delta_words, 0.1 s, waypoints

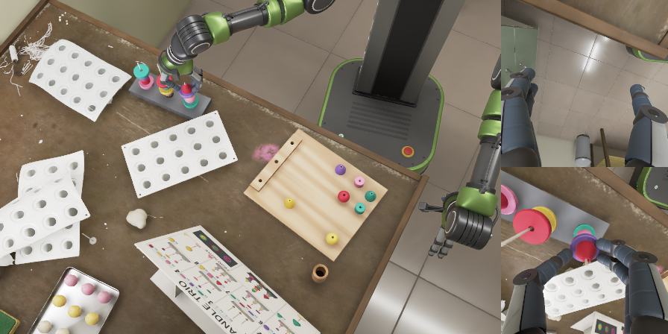R -256 1235 756, 4 100 -1, 100 -4 6, 33, tips 0 -25 145, 12 24 147, -12 25 147. L 413 1263 344, 0 100 0, 28 0 96, 126, tips 0 75 145, 12 -74 147, -12 -74 147. Camera 1357, -5 92 38, 100 6 0

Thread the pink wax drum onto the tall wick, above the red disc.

R right 24 up 46 near 14 close 1t500500500i500500500m500499500 L right 1 tipaway 0
